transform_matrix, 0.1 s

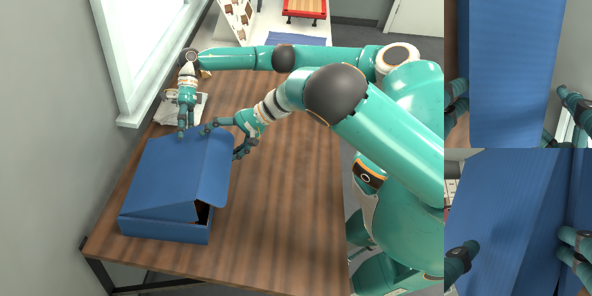R 632 -134 141, 0 77 -64, 1 -64 -77, 82, tips 0 -50 146, 12 49 147, -12 49 147. L 517 -77 178, 70 3 -71, 71 3 71, 102, tips 0 60 146, 12 -59 147, -12 -59 147. Base. Camera 465 564 825, 5 -69 -72, -100 -8 1
right matrix: 1.000 0.005 0.005 0.632 0.000 -0.644 0.765 -0.134 0.007 -0.765 -0.644 0.141; gripper: 0.082; thumb: 0.000 -0.050 0.146; index: 0.012 0.049 0.147; middle: -0.012 0.049 0.147
left matrix: -0.043 0.708 0.704 0.517 0.999 0.030 0.031 -0.077 0.001 0.705 -0.709 0.178; gripper: 0.102; thumb: 0.000 0.060 0.146; index: 0.012 -0.059 0.147; middle: -0.012 -0.059 0.147
base: 0.000 0.000 0.000

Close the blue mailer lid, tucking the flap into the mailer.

right matrix: 1.000 0.000 0.003 0.631 -0.002 -0.642 0.767 -0.134 0.002 -0.767 -0.642 0.136; gripper: 0.087; thumb: 0.000 -0.049 0.146; index: 0.012 0.051 0.147; middle: -0.012 0.055 0.146
left matrix: -0.042 0.709 0.704 0.518 0.999 0.029 0.031 -0.077 0.002 0.705 -0.709 0.186
